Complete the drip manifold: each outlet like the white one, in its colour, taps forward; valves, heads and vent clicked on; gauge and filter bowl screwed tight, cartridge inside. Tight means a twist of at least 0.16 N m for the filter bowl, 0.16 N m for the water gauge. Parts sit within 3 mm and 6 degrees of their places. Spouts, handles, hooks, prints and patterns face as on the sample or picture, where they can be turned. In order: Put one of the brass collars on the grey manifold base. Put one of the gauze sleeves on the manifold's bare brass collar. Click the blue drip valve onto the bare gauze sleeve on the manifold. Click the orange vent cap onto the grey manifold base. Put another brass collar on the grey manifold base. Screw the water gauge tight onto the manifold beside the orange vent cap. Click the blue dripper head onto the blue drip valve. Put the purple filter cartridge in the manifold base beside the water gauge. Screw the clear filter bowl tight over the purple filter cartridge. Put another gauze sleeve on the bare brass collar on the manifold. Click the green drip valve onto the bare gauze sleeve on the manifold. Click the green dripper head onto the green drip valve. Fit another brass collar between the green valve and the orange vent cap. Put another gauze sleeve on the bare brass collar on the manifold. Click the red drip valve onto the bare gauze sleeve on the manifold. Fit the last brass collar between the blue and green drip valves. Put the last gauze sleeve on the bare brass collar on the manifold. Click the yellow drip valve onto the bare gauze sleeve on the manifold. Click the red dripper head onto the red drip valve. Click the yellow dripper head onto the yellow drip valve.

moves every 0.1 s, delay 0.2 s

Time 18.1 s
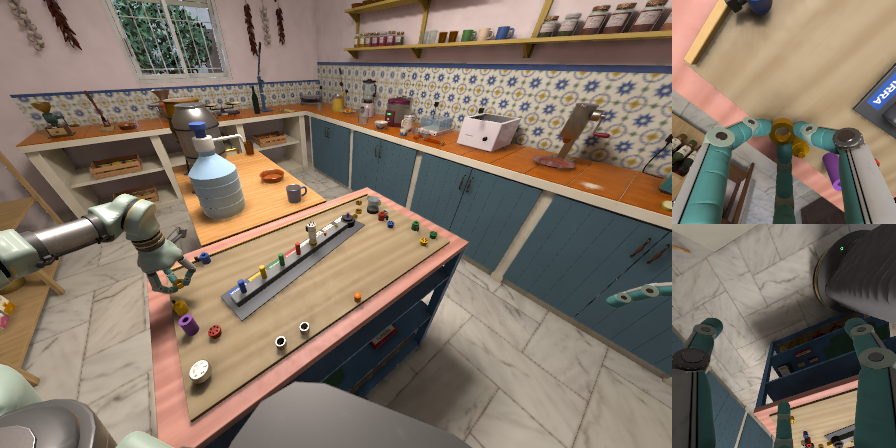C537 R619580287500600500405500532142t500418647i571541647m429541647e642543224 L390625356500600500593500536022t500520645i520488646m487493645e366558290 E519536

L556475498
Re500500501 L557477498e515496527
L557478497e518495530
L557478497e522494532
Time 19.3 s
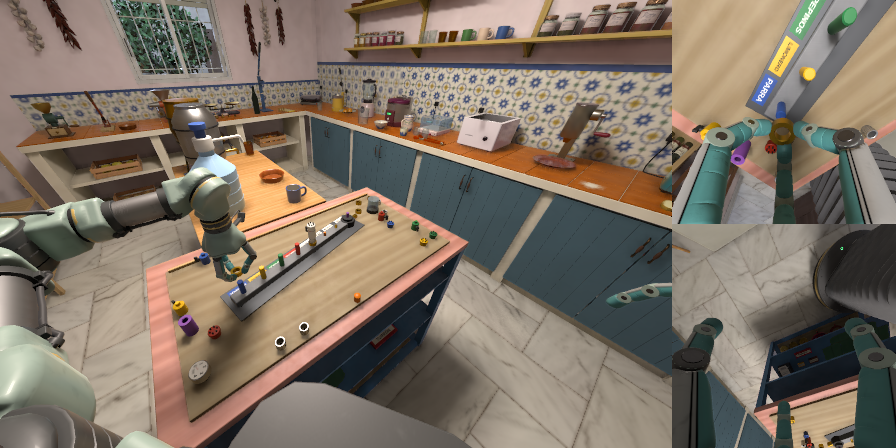C537 R619580287500600500405500532142t500418647i571541647m429541647e642543224 L433613353500600500593500536022t500520645i521488646m487493645e378557309 E519536

hold
hold
hold
hold
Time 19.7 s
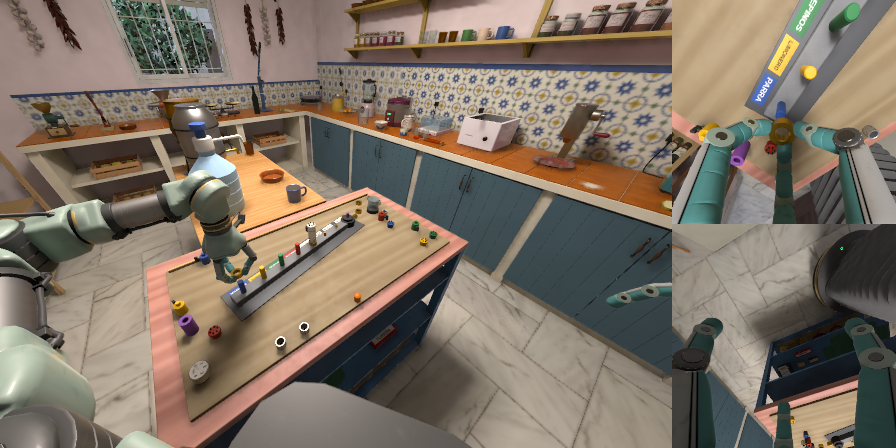C537 R619580287500600500405500532142t500418647i571541647m429541647e642543224 L433614353500600500593500536022t500520645i521488646m487493645e378557309 E519536

L499499499
hold
L499499499
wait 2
L499504500
L498510501
L498515501t500494498i489506495m509502496
L499516500
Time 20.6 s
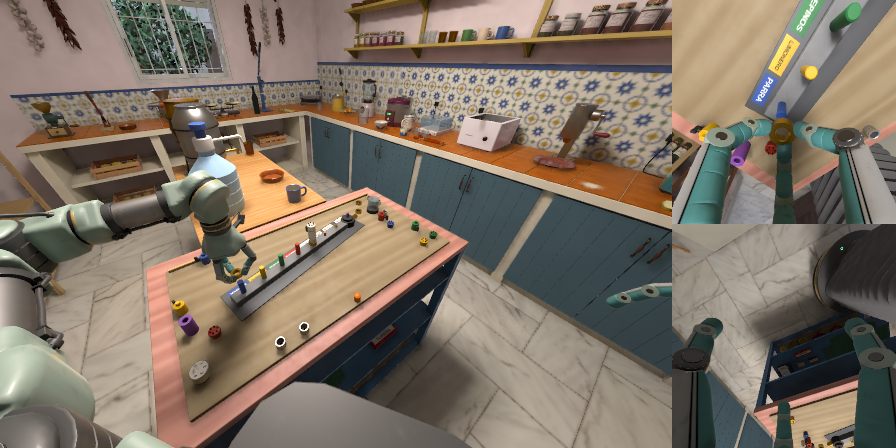C537 R619580287500600500405500532142t500418647i571541647m429541647e642543224 L433615353500600500593500536022t500520645i521488646m487493645e378558309 E519536

L499514500
L500512499
L500514499
L500518499
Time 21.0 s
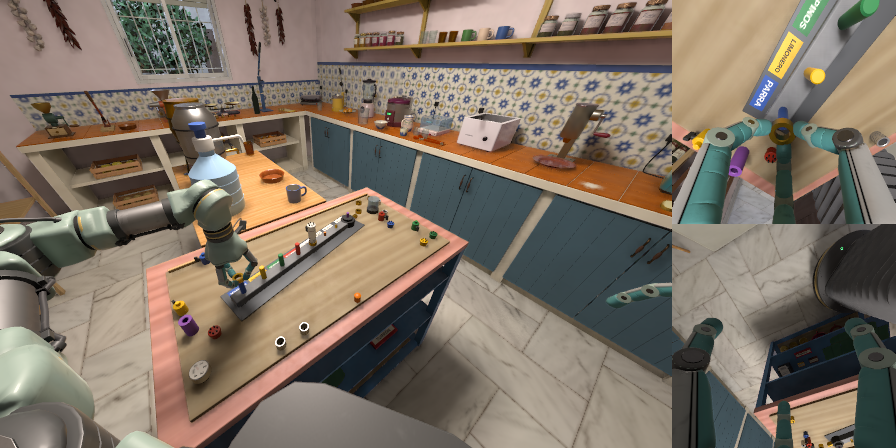C537 R619580287500600500405500532142t500418647i571541647m429541647e642543224 L432621354500600500593500536022t500520646i521488646m487493645e378559309 E519536

L499522499
L499523499
L500518499
L500512499t500495498i491505496m506502497
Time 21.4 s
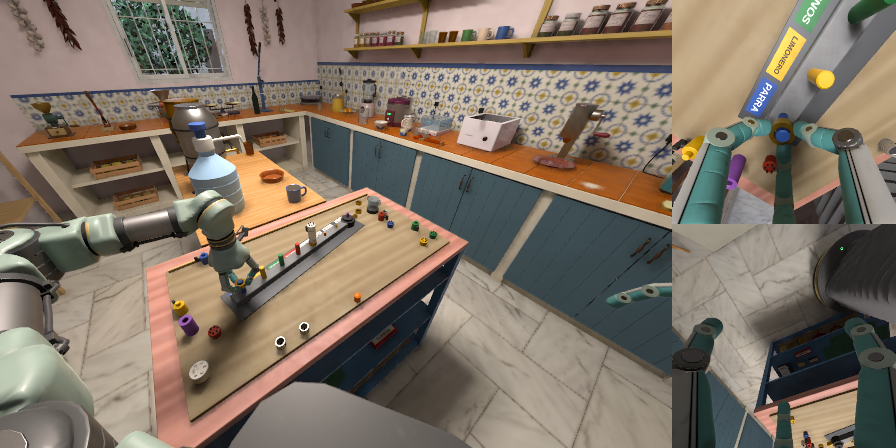C537 R619580287500600500405500532142t500418647i571541647m429541647e642543224 L432628354500600500593500536022t500520646i521488646m487493645e378562309 E519536

L500505499t500498499i497502499m502501499
Lt500501500i501500500m499500500
Lt500502500i502499500m498499500
Lt500503500i503498500m497498500
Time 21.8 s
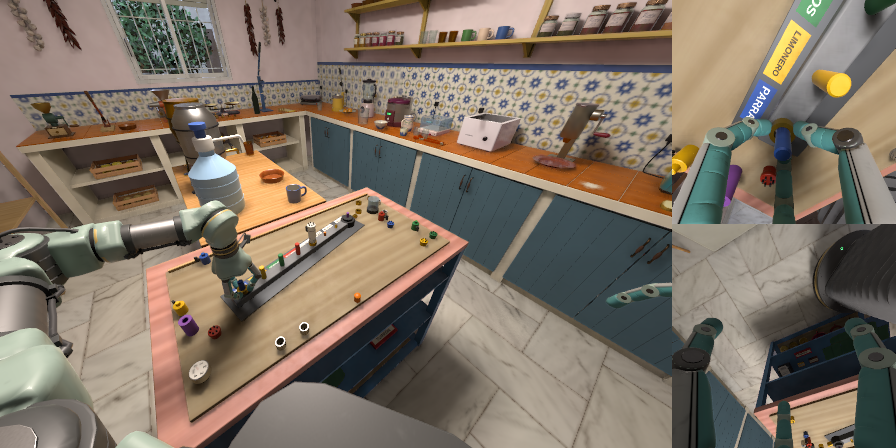C537 R619580287500600500405500532142t500418647i571541647m429541647e642543224 L432632354500600500593500536024t500520646i521488646m487493646e378563309 E519536

Lt500504500i503498500m497497500
Lt500505500i504498500m492495500
Li501499501m492495501
Lt500503501
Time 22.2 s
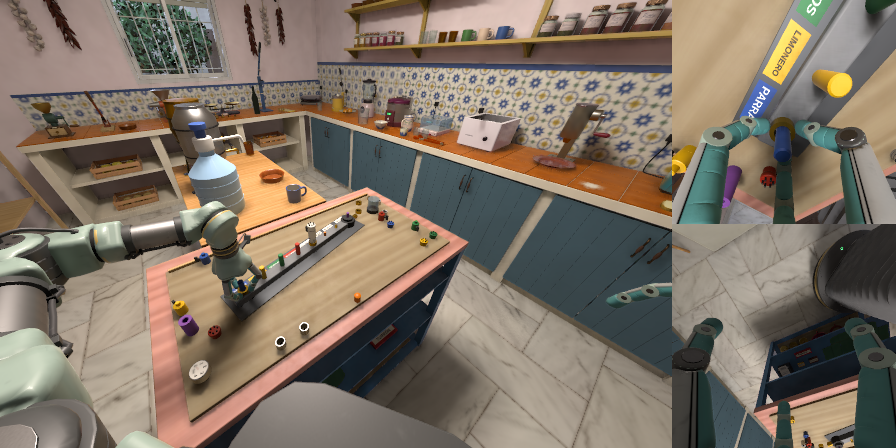C537 R619580287500600500405500532142t500418647i571541647m429541647e642543224 L432632354500600500593500536031t500524646i524486646m484491646e378563309 E519536

Li499500500m496498501
hold
hold
L500490499t500503500i502499500m497498500
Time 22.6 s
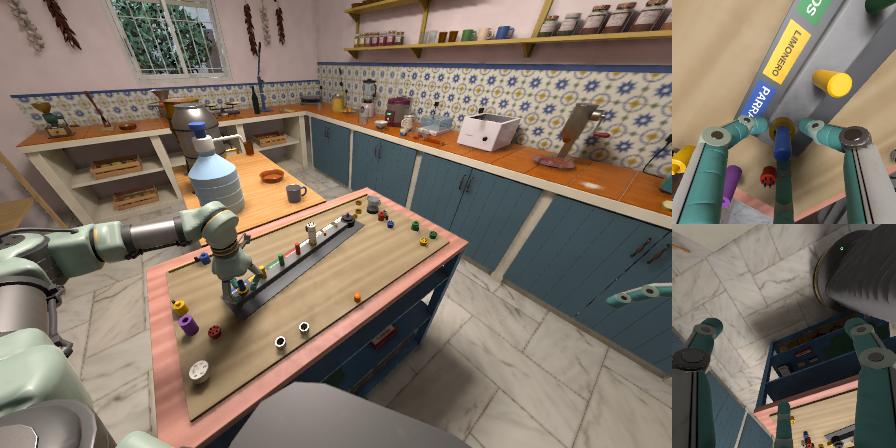C537 R619580287500600500405500532142t500418647i571541647m429541647e642543224 L432632354500600500593500536040t500528647i524486647m476486647e378563309 E519536

L500478499t500497500i497502500m502501500
L504464497t500495499i496503499m505503499
L510456494t500496500i497502500m503502500
L526462487t500497499i497502499m503502499
L541474480t500501500i500500501m500500501
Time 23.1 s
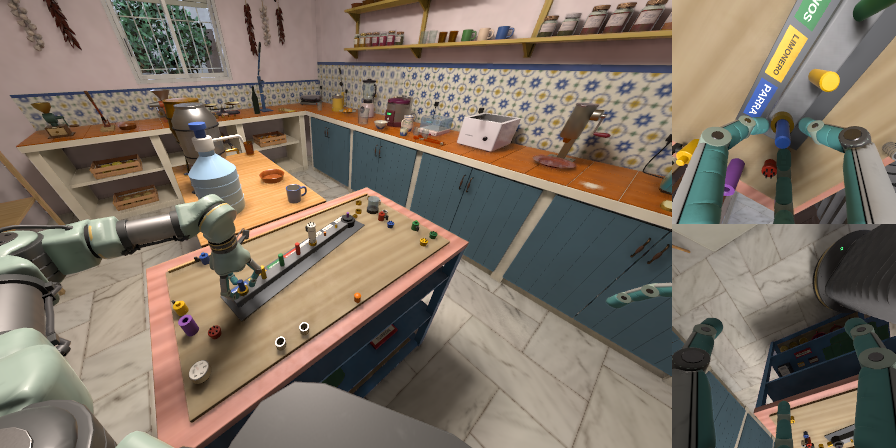C537 R619580287500600500405500532142t500418647i571541647m429541647e642543224 L433624353500600500593500536035t500525646i522487646m478487646e378560309 E519536

L551491476
L555502474t500501501
L555509473
L555511473m500500499e538509532
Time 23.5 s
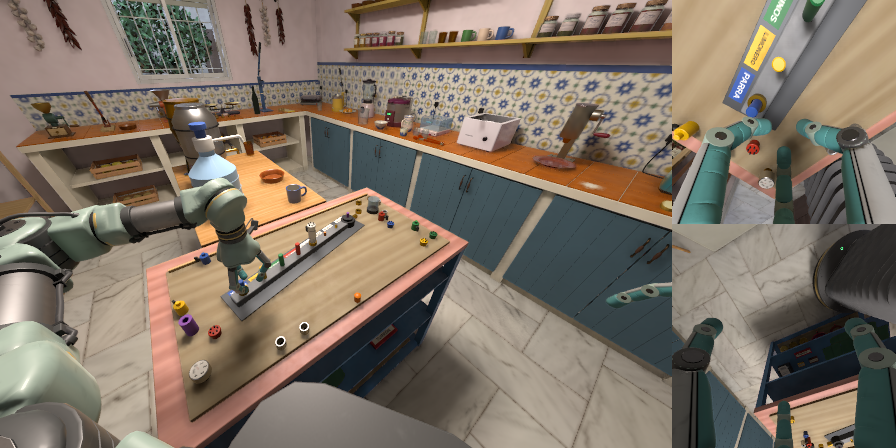C537 R619580287500600500405500532142t500418647i571541647m429541647e642543224 L447616347500600500593500536034t500525646i522488647m479488647e385560317 E519536

L554513473
L553514474
L546515477
L536515481
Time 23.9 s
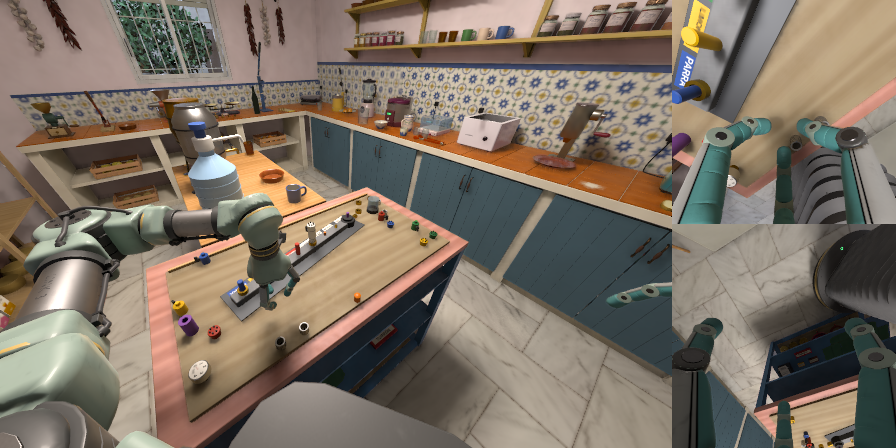C537 R619580287500600500405500532142t500418647i571541647m429541647e641543224 L467620338500600500593500536034t500525647i522488647m479488646e399563328 E519536

L521517484
L508519487
L500514492
hold
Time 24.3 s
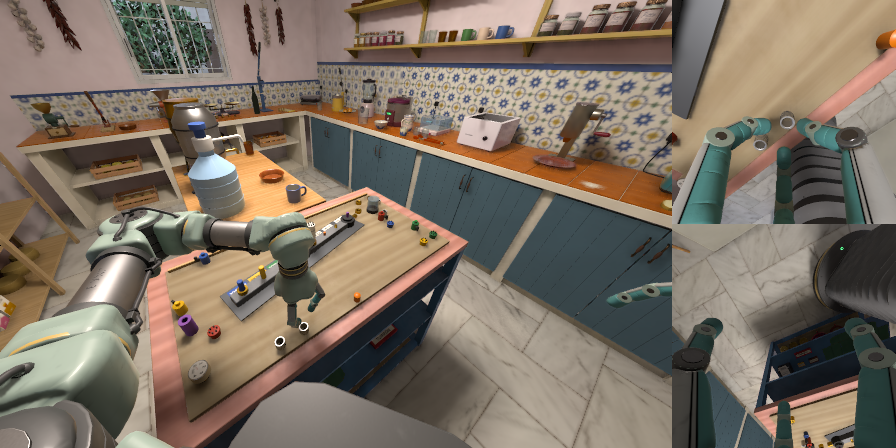C537 R619580287500600500405500532142t500418647i571541647m429541647e641543224 L478626331500600500593500536034t500525647i522488647m479488646e408568333 E519536

hold
hold
hold
L499506499
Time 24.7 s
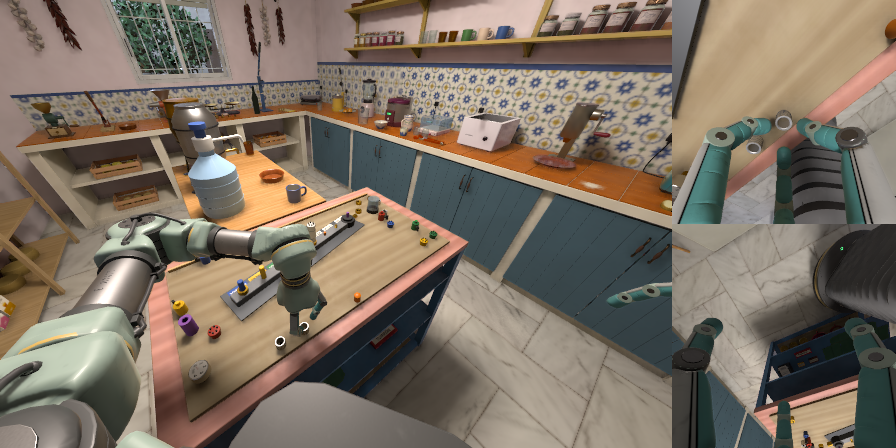C537 R619580287500600500405500532142t500418647i571541647m429541647e641543224 L478629330500600500593500536034t500525647i522488647m479488646e408570333 E519536

L499514498
L498521498
L499521498t500495500i495502500m503502501
L499518499t500494500i495503500
L499513499t500494499i495503499m504502500
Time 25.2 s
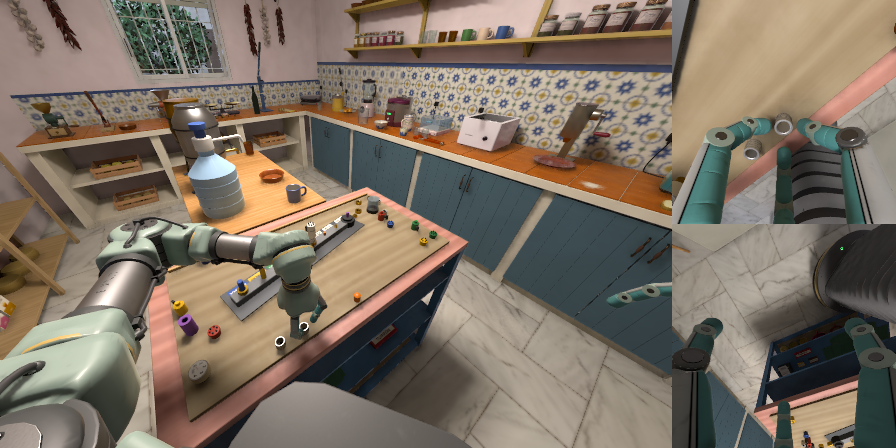C537 R619580287500600500405500532142t500418647i571541647m429541647e641543224 L478635330500600500593500536034t500525647i522488647m479488646e408573332 E519536

L499507499t500494500i495503500m505503500
Lt500494500i495503500m505503500
Lt500495500m505503500
Lt500498499i497501499m503501499
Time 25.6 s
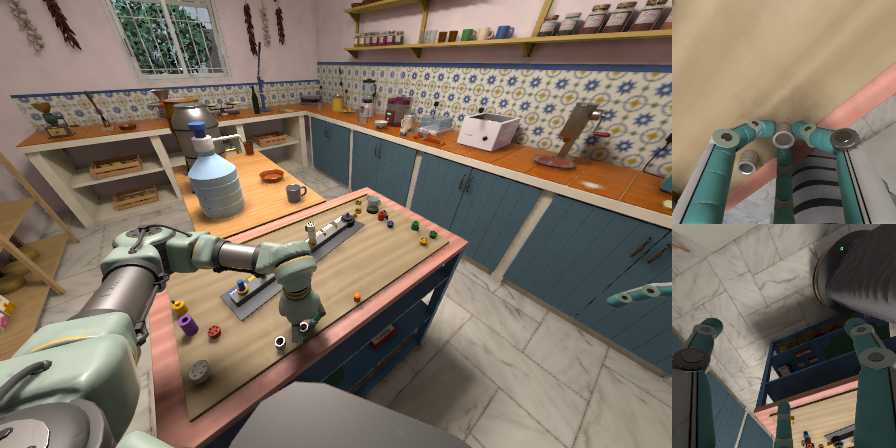C537 R619580287500600500405500532142t500418647i571541647m429541647e641543224 L478639329500600500593500536021t500518647i516491647m483490647e408575331 E519536

Lt500495497i493504496m507504496
L499498500t500492496i489506494m511506494
L497490501t500491495i488507493m512507493
L493481503i489506494
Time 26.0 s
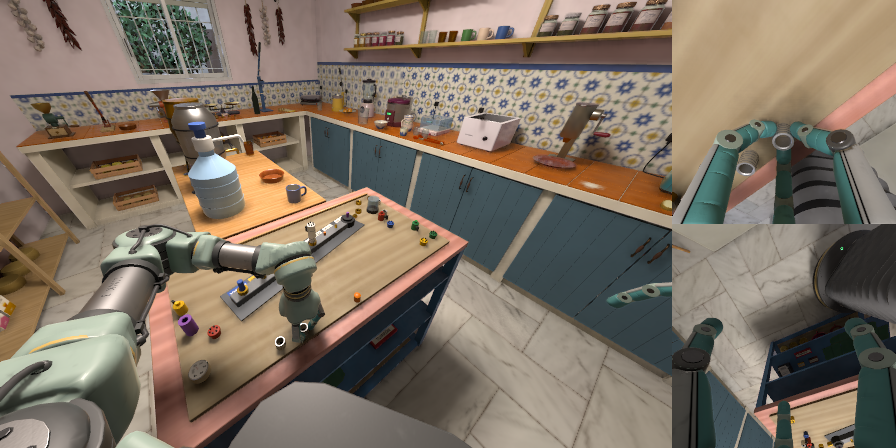C537 R619580287500600500405500532142t500418647i571541647m429541647e641543224 L478639329500600500593500536018t500516647i515492647m484491647e408575331 E519536

L484471508t500492496
L474466514
L464464521
L458467524
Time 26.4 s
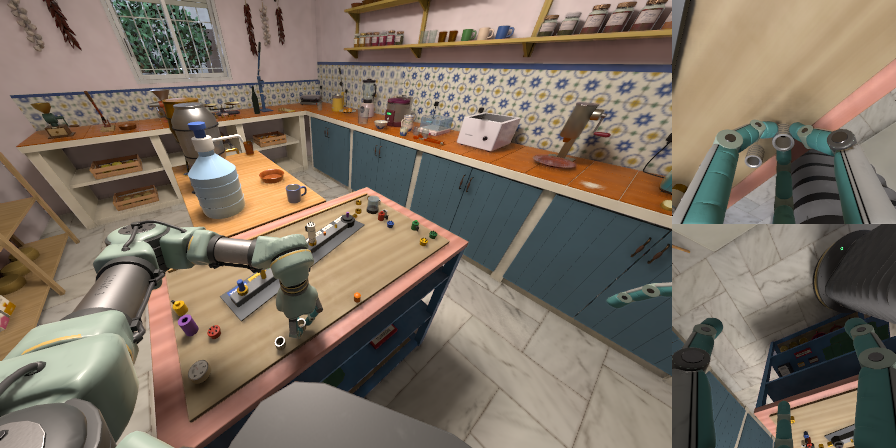C537 R619580287500600500405500532142t500418647i571541647m429541647e641543224 L475633331500600500593500536017t500516646i515492646m484491646e403570330 E519536

L454470526
L453472527
L453474527
L453475527
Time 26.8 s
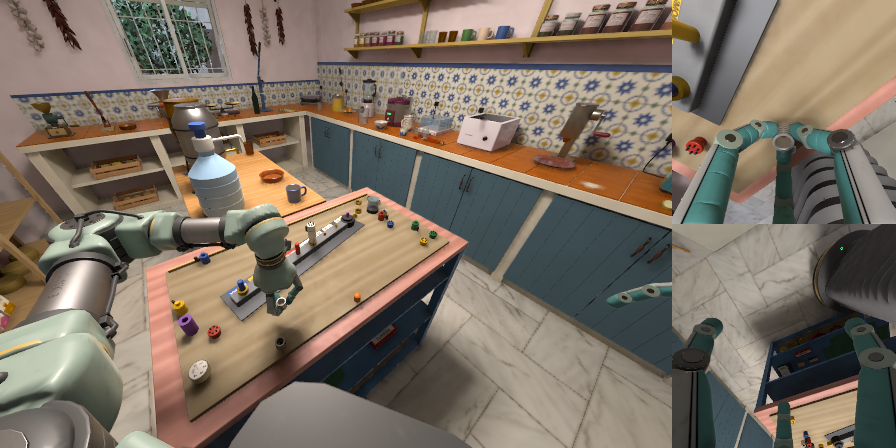C537 R619580287500600500405500532142t500418647i571541647m429541647e641543224 L461621340500600500593500536017t500516646i515492646m484491646e391561322 E519536

L452475527
L453476527
L458481524
L465489519
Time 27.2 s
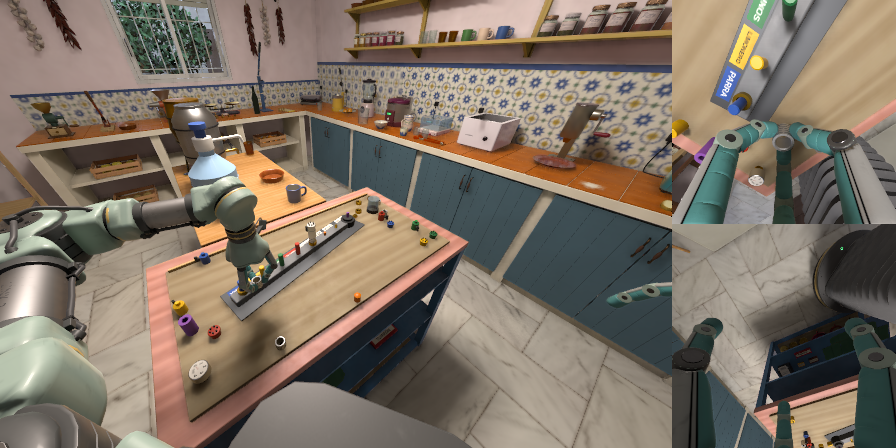C537 R619580287500600500405500532142t500418647i571541647m429541647e642543224 L444613350500600500593500536017t500516646i515492646m484491646e382556314 E519536

L477502508i488505494m511507494
L489511498
L497512493
L500506495
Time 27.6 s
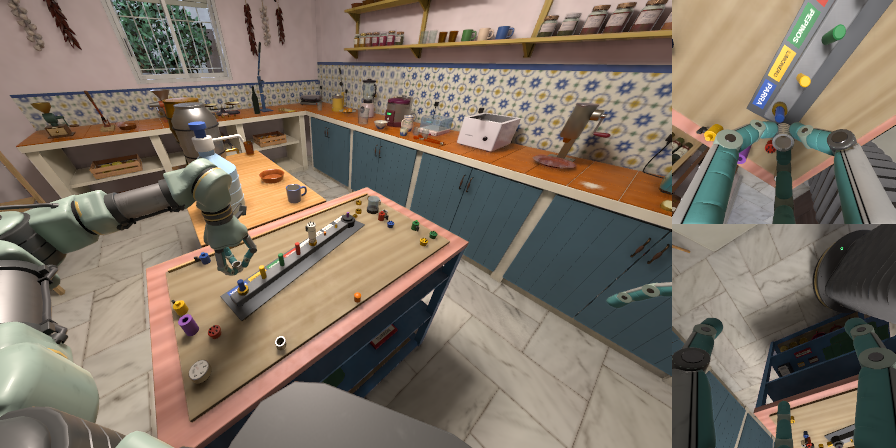C537 R619580287500600500405500532142t500418647i571541647m429541647e642543224 L433610356500600500593500536017t500516646i514492646m484491646e379556310 E519536

hold
hold
L500505500
L500511500
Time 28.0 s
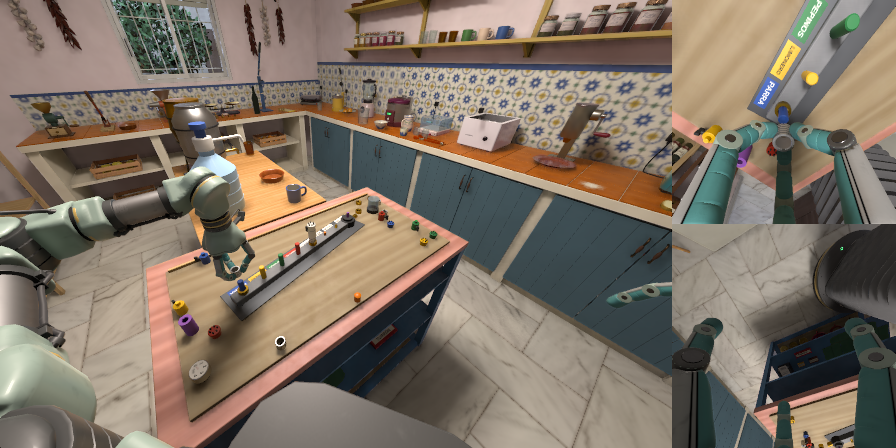C537 R619580287500600500405500532142t500418647i571541647m429541647e642543224 L432613355500600500593500536017t500516646i514492646m484491647e378556310 E519536

L500515500
L500515499
L500513499
L499512499
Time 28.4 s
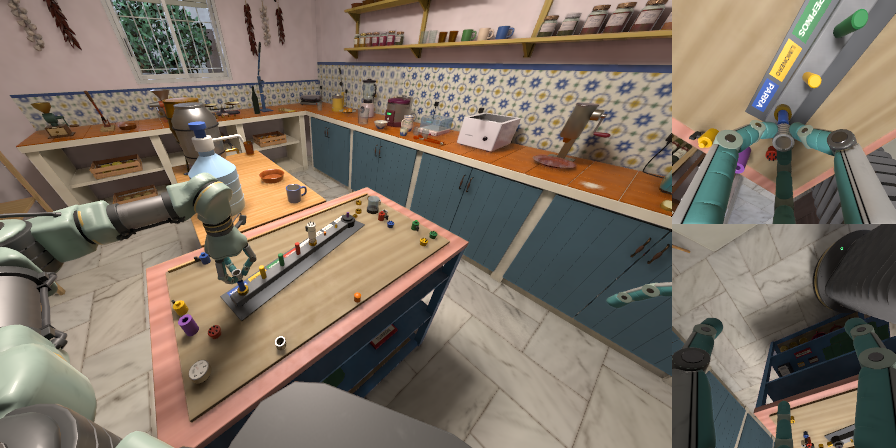C537 R619580287500600500405500532142t500418647i571541647m429541647e642543224 L433618355500600500593500536017t500516646i514492646m484491647e378558310 E519536

L500514499
L500517499
L500519499
L499517499
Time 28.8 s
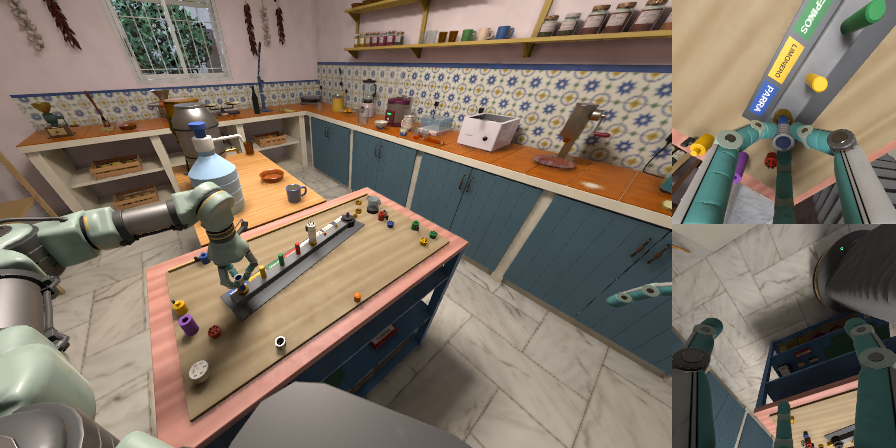C537 R619580287500600500405500532142t500418647i571541647m429541647e642543224 L433623355500600500593500536017t500516646i514492646m484491647e379560310 E519536

L499511499
L500505499t500494498i492504496m509505496
Lt500498499i497501499m503502499
Lt500501500i501500500m499500500
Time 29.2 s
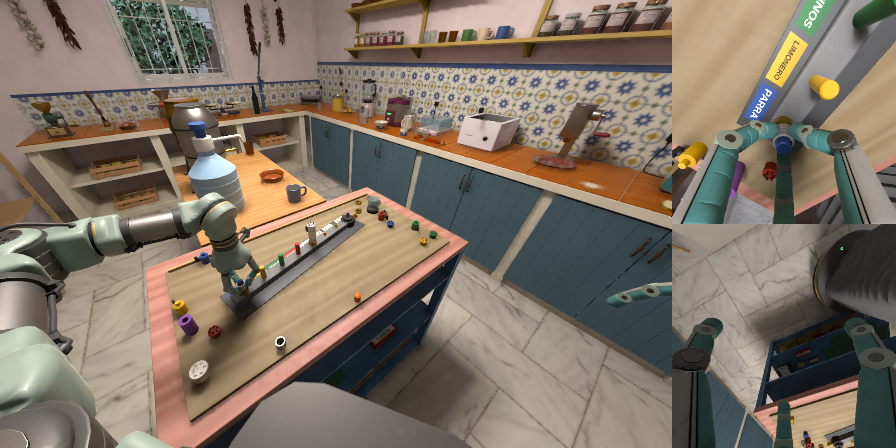C537 R619580287500600500405500532142t500418647i571541647m429541647e642543224 L432628355500600500593500536017t500516646i514492646m484491647e379561310 E519536

Lt500502500i502499500m498499500
Lt500503500i503498500m497498500
Lt500504500i503498500m497498500
Li503498500
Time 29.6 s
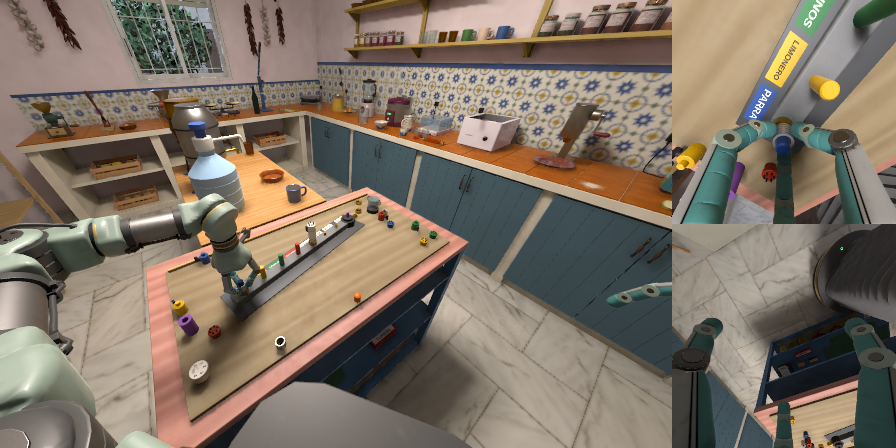C537 R619580287500600500405500532142t500418647i571541647m429541647e642543224 L432628355500600500593500536022t500518647i516491647m482490647e379562310 E519536

Lt500503500m499499500
Li502499500
hold
Lt500501500
hold
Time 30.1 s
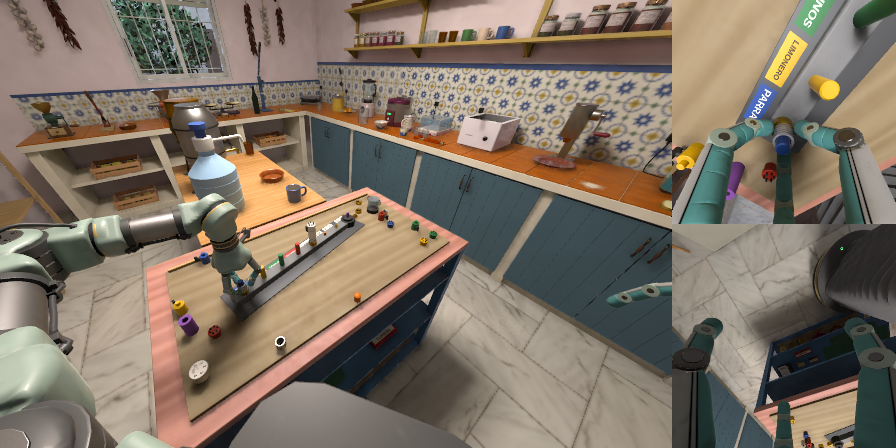C537 R619580287500600500405500532142t500418647i571541647m429541647e642543224 L433628355500600500593500536030t500523647i520489647m480489647e379561310 E519536

hold
L498489500t500506500i505497500m495497500
L495479502500497500500
L485471510500486500500
L473470519500472500500
L461477528500458500500
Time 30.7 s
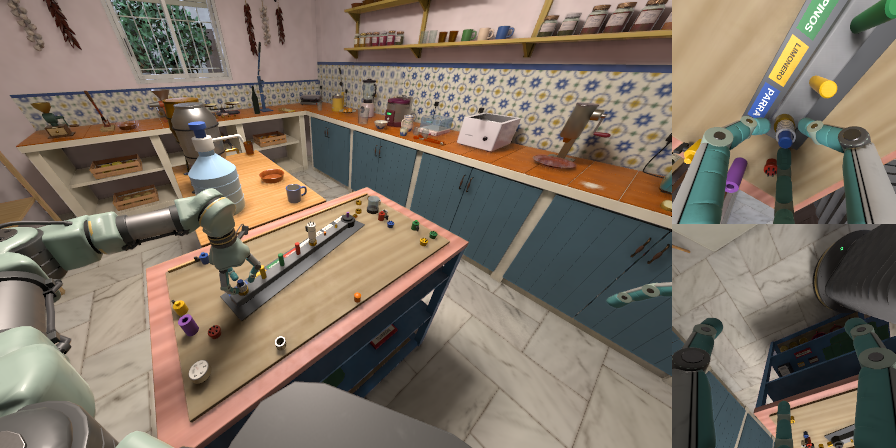C537 R619580287500600500405500532142t500418647i571541647m429541647e642543224 L431623357500600500591500541040t500528647i524486647m476486647e378560309 E519536

L453485534500450500500
L449494536500446500500
L448499537500444500500
L448501537500444501500
